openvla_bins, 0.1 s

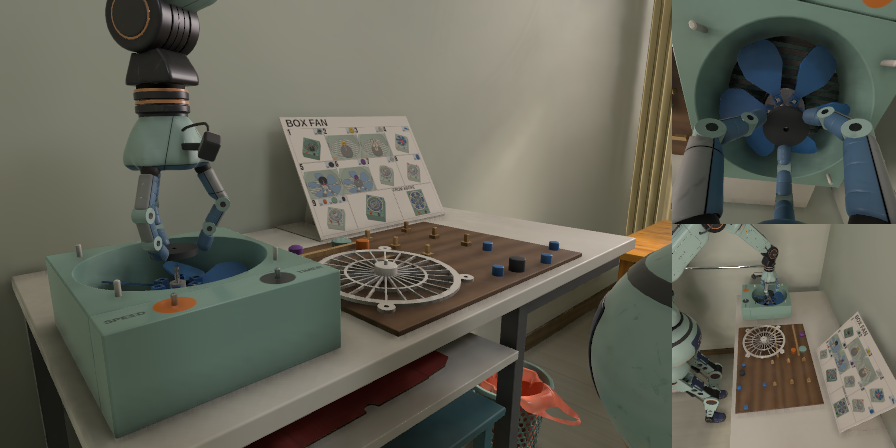R -194 22 560, 3 98 20, -95 9 -30, 49, tips 0 -31 146, 28 17 146, -29 17 147. Base. Camera 255, -2 -98 -22

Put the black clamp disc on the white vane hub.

128 129 128 128 128 128 61 128 128 128 128 128 128 128 128 128 128 128 128
